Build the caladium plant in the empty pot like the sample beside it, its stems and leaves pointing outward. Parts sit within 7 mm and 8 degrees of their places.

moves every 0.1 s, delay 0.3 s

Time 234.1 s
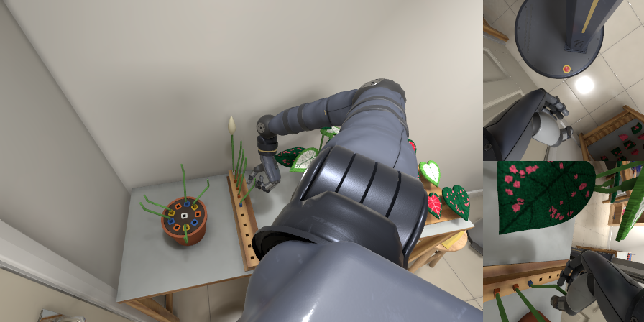C549 R515667362443579477575539447011t515512624i520542615m505535596r491533567l480534563e570570346 L489762142522559423509420441021t515471624i521436625m504435625r488435622l472433609e469635169 E444549

Rt501508499i500499500
Rt501509499i500498500
Rt501509498
Rt501509498m500499500
Rt500509498m500498500
hold
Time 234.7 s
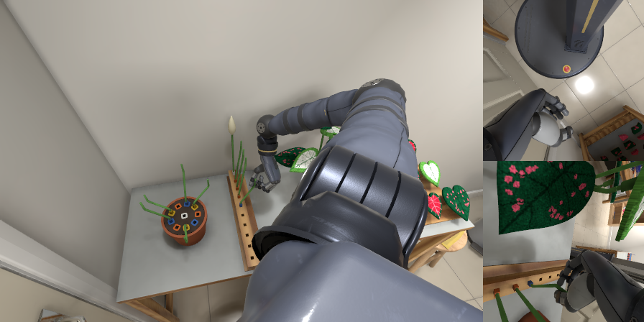C549 R515667362443579477575539447000t513524623i520542616m505535596r491533567l480534563e570570346 L489762142522559423509420441021t515471624i521436625m504435625r488435622l472433609e469635169 E444549

Rt500506499m500499500
hold
Rt502493501i500499500
Rt503492501
Rt503492501i500499499
Rt502492500
Rt500495500
Rt499497500
Rt499500500
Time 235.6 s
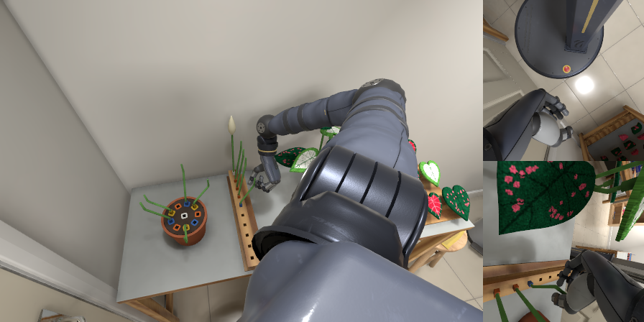C549 R515667362443579477575539447005t516518624i520541616m505534596r491533567l480534563e570570346 L489762142522559423509420441021t515471624i521436625m504435625r488435622l472433609e469635169 E444549

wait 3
R501500500
R502500501
hold
R500500501
hold
hold
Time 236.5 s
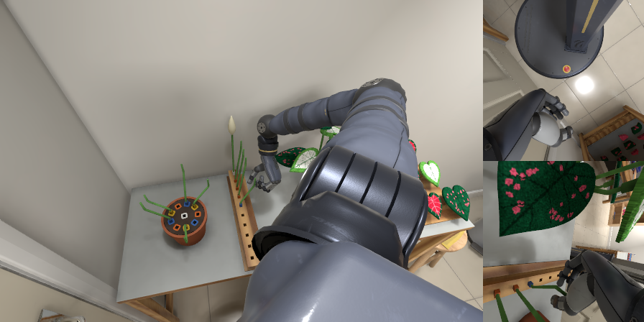C549 R515667362443579477575539447009t515513624i520541616m505534596r491533567l480534563e570570346 L489762142522559423509420441021t515471624i521436625m504435625r488435622l472433609e469635169 E444549

hold
Rt496502501
Rt497508500
Rt498510499
Rt500510499
Rt501510499
Rt501510498
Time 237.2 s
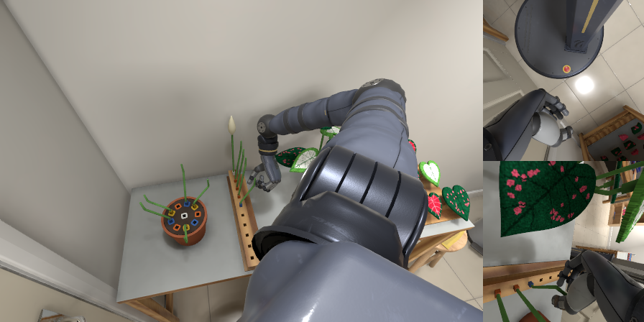C549 R515668362443579477575539447007t513516625i520541616m505534596r491533567l480534563e570570346 L489762142522559423509420441021t515471624i521436625m504435625r488435622l472433609e469635169 E444549

Rt501510498
hold
Rt500507498
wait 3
R498496500
R496492500
R496485500
R498479500
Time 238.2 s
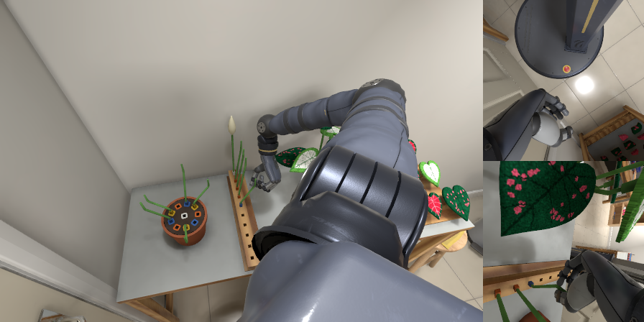C549 R515667362443579477575539447000t513525623i521542616m505535596r491533567l480534563e570570346 L489762142522559423509420441021t515471624i521436625m504435625r488435622l472433609e469635169 E444549

R500474500
R499470499
R493465497
R485462493
R471466486499500498500
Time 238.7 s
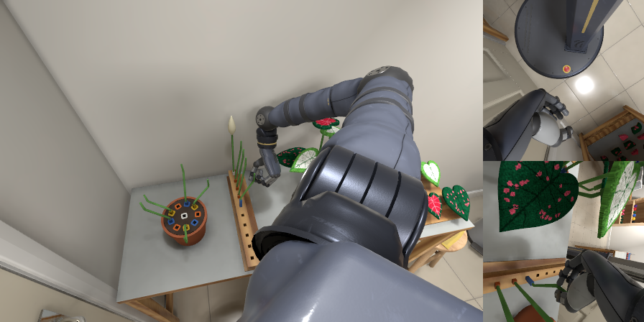C549 R514659362443579477575539447000t513525623i521542616m505535596r491533567l480534563e571562346 L489762142522559423509420441021t515471624i521436625m504435625r488435622l472433609e469635169 E444549

R458473479499500497500
R452478476499501497500
R452480474500503497500
R453480471500508498500
R455479468499513498500
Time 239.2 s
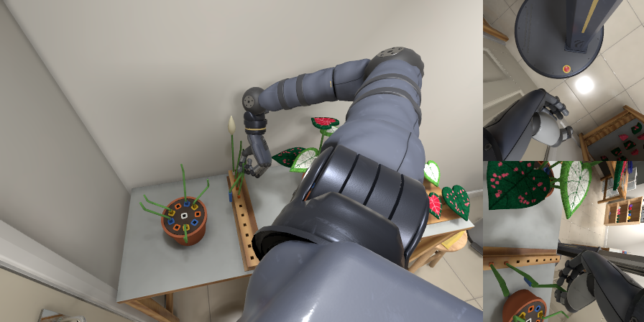C548 R502641356445580477576537446000t513525623i521542616m505535596r491533567l480534563e571558347 L489762142522559423509420441021t515471624i521436625m504435625r488435622l472433609e469635169 E444549

R462478465499520499500
R469478464500525500500
R481479466501528502500
R491483470501529504500
R497490476502527504500
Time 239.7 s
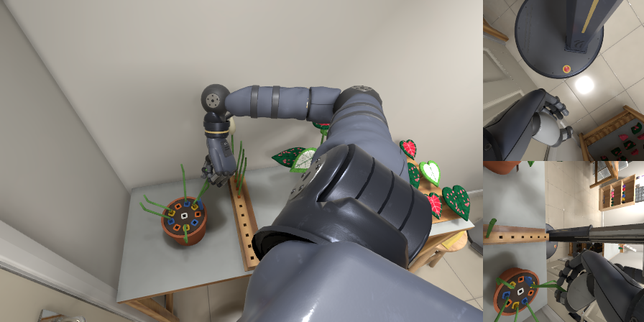C549 R480631342446583485569533435000t513525623i521542616m505535596r491533567l480534563e562575348 L489762142522559423509420441021t515471624i521436625m504435625r488435622l472433609e469635169 E444549

R499498482502524504500
R499508489501516503500
R499517495500507501500
R499521499500502500500
R500520501500501500500
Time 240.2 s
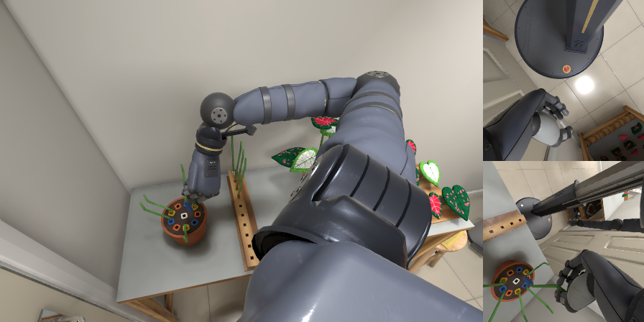C548 R472622327442579519523538411000t513525623i521542616m505535596r491533567l480534563e568566348 L489762142522559423509420441021t515471624i521436625m504435625r488435622l472433609e469635169 E444549

R501517500
R501512500
R500506500
R500502500
hold
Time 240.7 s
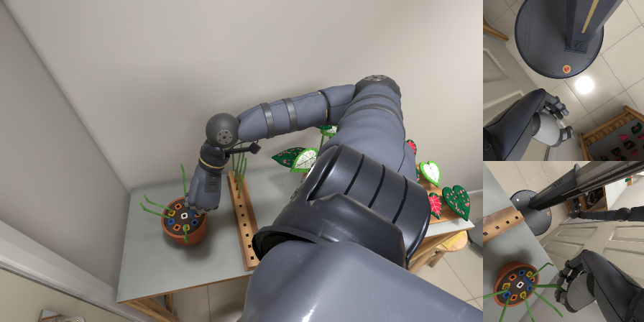C549 R472632326443579523517539409000t513525623i521542616m505535596r491533567l480534563e568569347 L489762142522559423509420441021t515471624i521436625m504435625r488435622l472433609e469635169 E444549

hold
R500502500
R500505500499500500500
R500507500
R500507500
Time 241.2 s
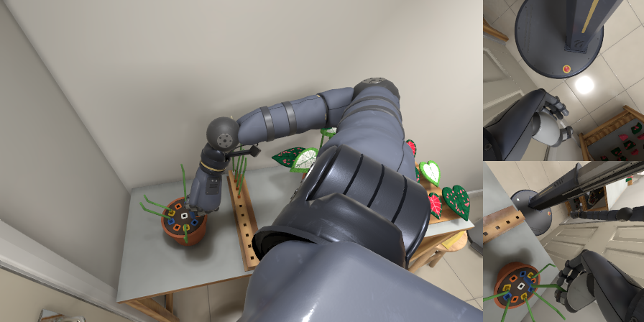C549 R472634326443579523517539409000t513525623i521542616m505535596r491533567l480534563e568570347 L489762142522559423509420441021t515471624i521436625m504435625r488435622l472433609e469635169 E444549

R500506500499501500500
R500506500
R500506500
R499506500
R499507500
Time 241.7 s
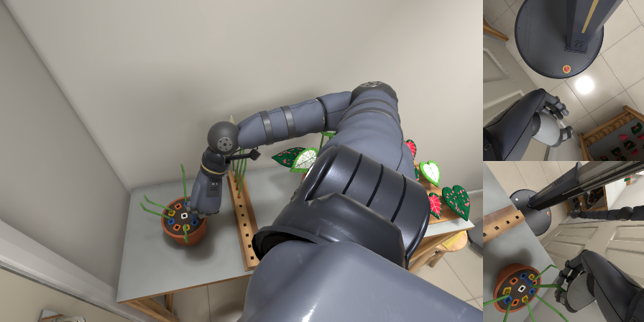C549 R472637326443579522516537409000t513525623i521542616m505535596r491533567l480534563e568572346 L489762142522559423509420441021t515471624i521436625m504435625r488435622l472433609e469635169 E444549

R500507500
R500506500
R500504500
R500502500499500500500
hold
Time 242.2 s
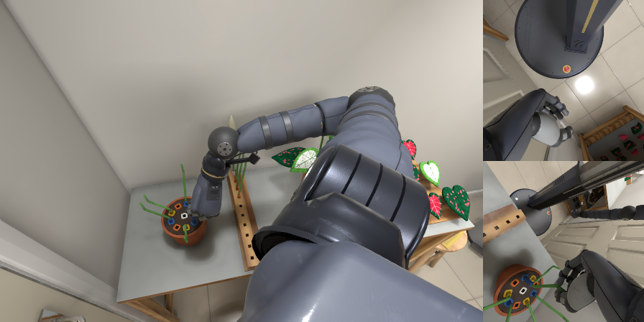C549 R472640326443579522516537409000t513525623i521542616m505535596r491533567l480534563e568574346 L489762142522559423509420441021t515471624i521436625m504435625r488435622l472433609e469635169 E444549

R500500500
hold
R500501500
R500506500
R500512500
R501515500
R501514500
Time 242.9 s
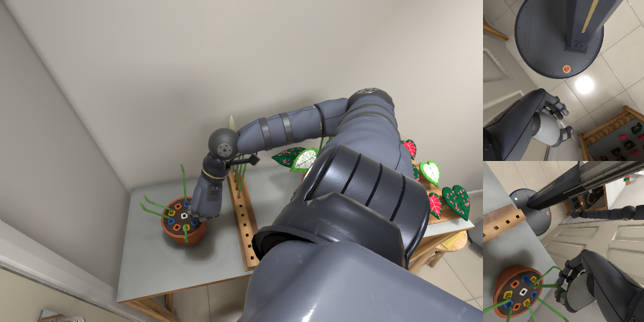C549 R472642326443580522516536408000t513525623i521542616m505535596r491533567l480534563e567575346 L489762142522559423509420441021t515471624i521436625m504435625r488435622l472433609e469635169 E444549

R501511499
R502508499
R501504499
hold
hold
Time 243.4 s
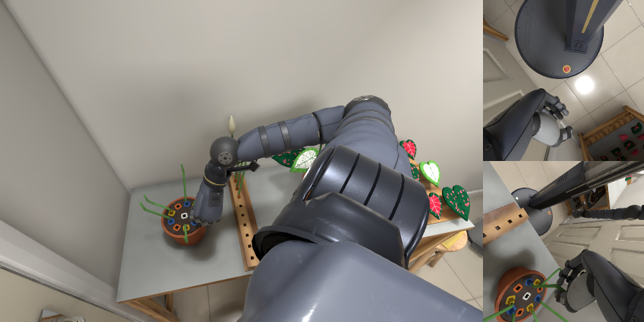C549 R472648326443580522516536408000t513525623i521542616m505535596r491533567l480534563e567579345 L489762142522559423509420441021t515471624i521436625m504435625r488435622l472433609e469635169 E444549

hold
Rt503492501
hold
Rt503492501i499498499
Rt501492500i500499500
Rt500496500
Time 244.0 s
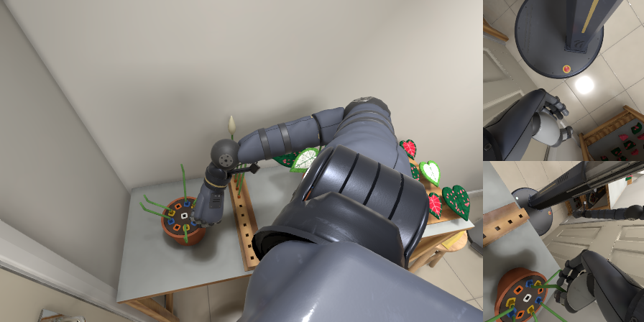C549 R472650326443580522516536408001t514522623i521542616m505535596r491533567l480534563e567579344 L489762142522559423509420441021t515471624i521436625m504435625r488435622l472433609e469635169 E444549

Rt499498500i500501500
Rt499501500i500501500
hold
hold
R501496498t500499500
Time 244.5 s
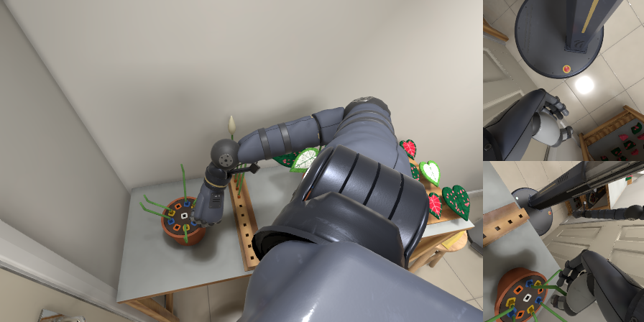C549 R472650326443580522516536408009t516514624i520540616m505534596r491533567l480534563e567579344 L489762142522559423509420441021t515471624i521436625m504435625r488435622l472433609e469635169 E444549

R501491496
R501482496
R500474498
R499470500
R495473501500502500500
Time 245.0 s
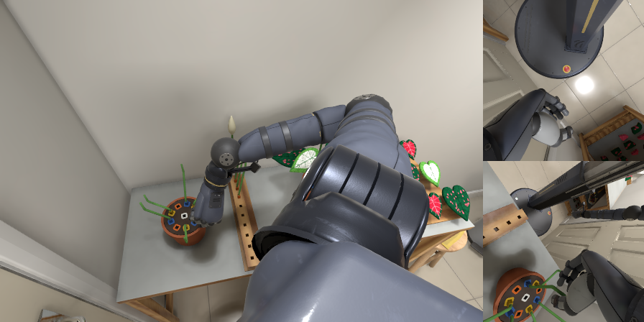C549 R472647325443580522516536408009t515514624i520541616m505534596r491533567l480534563e567578345 L489762142522559423509420441021t515471624i521436625m504435625r488435622l472433609e469635169 E444549

R486492504500510501500
R476512508500517503500
R472524512500522505500
R474528517500525506500
R480524520501527506500
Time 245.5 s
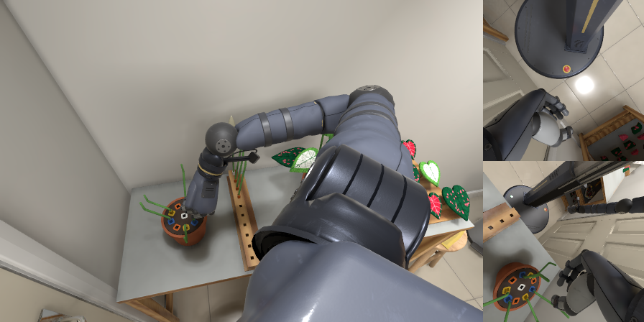C548 R470636326444579525510537408009t515514624i520541616m505534596r491533567l480534563e567574346 L489762142522559423509420441021t515471624i521436625m504435625r488435622l472433609e469635169 E444549

R487516523502527506500
R496506526502527505500
R504498528502528504500
R512490530502528503500
R519483530501528501500
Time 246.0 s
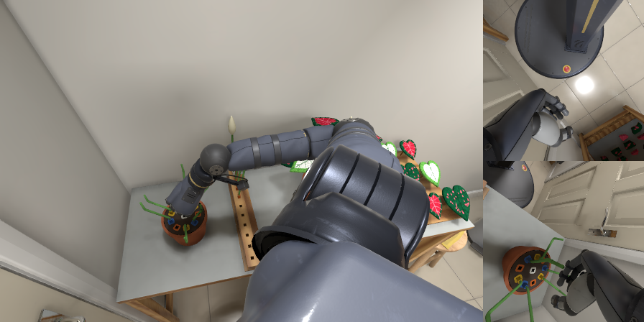C549 R458648336455574550464536414009t515514624i520541616m505534596r491533567l480534563e563591341 L489762142522559423509420441021t515471624i521436625m504435625r488435622l472433609e470635169 E444549

R525477530500527500500
R529474530499526499500
R531474528498525499500
R532475526498523498500
R533477524497520498500
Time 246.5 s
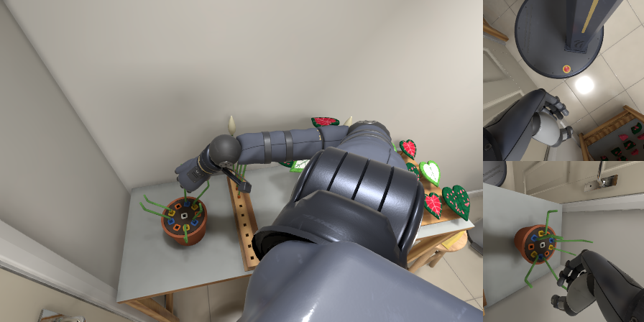C549 R468640355486572568422535448009t515514624i520541616m505534596r491533567l480534563e570590338 L489762142522559423509420441021t515471624i521436625m504435625r488435622l472433609e469635169 E444549

R534480522495517498500
R536486521494515498500
R537493521494512498500
R528506515496507498500
R516518508497503498500
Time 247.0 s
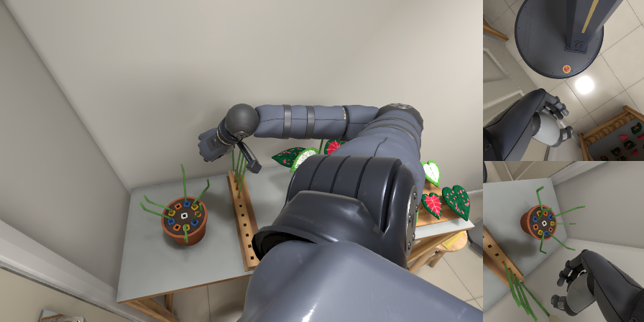C549 R487628368514577563409535478009t515514624i520541616m505534596r491533567l480534563e579578337 L489762142522559423509420441021t515471624i521436625m504435625r488435622l472433609e469635169 E444549

R506521503e502503496
R501518501e501501498
R499510500e500501499 Le500500500
Re500501499
R500500499 Le499500499
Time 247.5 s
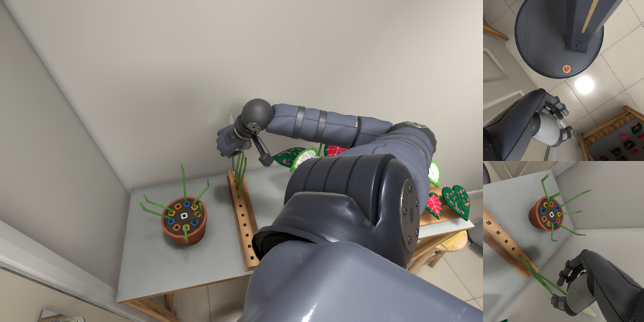C549 R498634373521580556408536484009t515514624i520541616m505534596r491533567l480534563e584584329 L489762142522559423509420441021t515471624i521436625m504435625r488435622l472433609e470635170 E444549

hold
hold
R502505499500500501500t500501500
R505512499
R505516499500500501500
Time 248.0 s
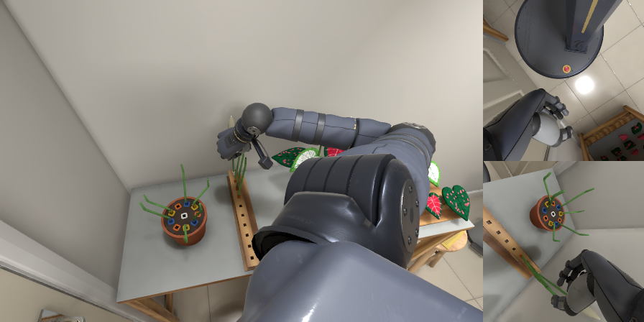C549 R498636373522580556408536484009t515514624i520541616m505534596r491533567l480534563e584584329 L489762142522559423509420441021t515471624i521436625m504435625r488435622l472433609e470635170 E444549

R503518499e502504495
R501518500e500503498
R500518500e499504498
R501515500 Le498500497
R502512500
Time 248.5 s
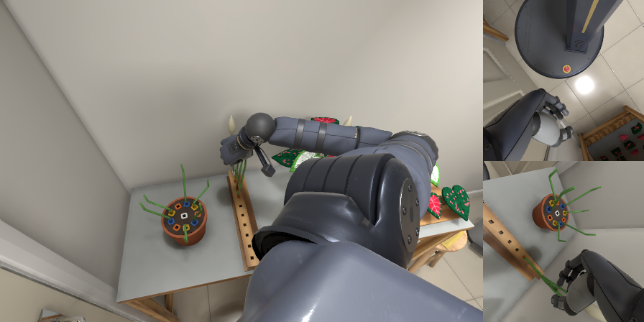C548 R500643373520580556408535484008t515514624i520541616m505534596r491533567l480534563e585587326 L489762142522559423509420441021t515471624i521436625m504435625r488435622l472433609e470635170 E444549

R502506500
hold
hold
hold
Rt497502501
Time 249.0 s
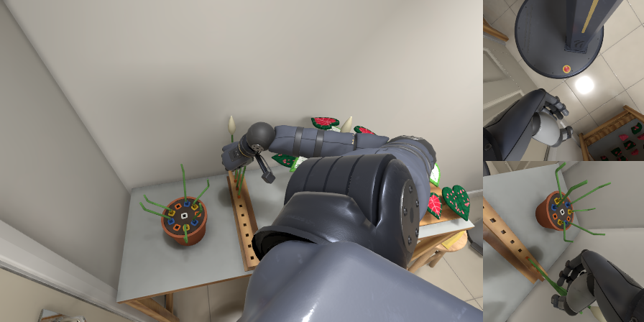C549 R501649373520580556408535484008t515515624i520541616m505534596r491533567l480534563e585589325 L489762142522559423509420441021t515471624i521436625m504435625r488435622l472433609e470635170 E444549

Rt497507500
Rt498509499
Rt500510499
Rt501508499
Rt501508499
Rt501509498i500498500
hold
